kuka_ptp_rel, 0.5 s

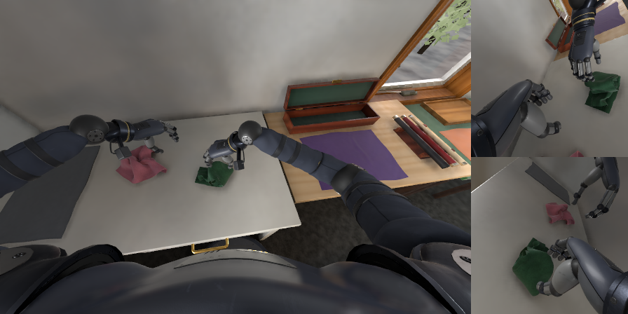R joints 47 20 -66 102 60 -66 -14, 438 62 890, 0 0 -100, 16 99 1, 64, tips 15 7 124, 21 86 125, 4 87 125, -13 87 122, -27 89 109. L joints 36 76 -47 120 80 -40 -7, 474 250 977, 13 -12 -98, -70 69 -18, 50, tips 15 -14 124, 21 -79 125, 4 -79 125, -12 -79 122, -28 -82 109. Torso joints 739. Base. Head 0 57. Camera 120 0 1437, 54 0 -84, 0 -100 0

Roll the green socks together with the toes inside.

R: PTP_REL {A1 -2.02, A2 2.76, A3 1.59, A4 2.15, A5 -0.09, A6 2.63, A7 0.85}
R: GRIP(64.4)
L: PTP_REL {A1 0.06, A2 -0.06, A3 0.00, A4 0.13, A5 -0.24, A6 -0.11, A7 0.27}
L: GRIP(50.3)
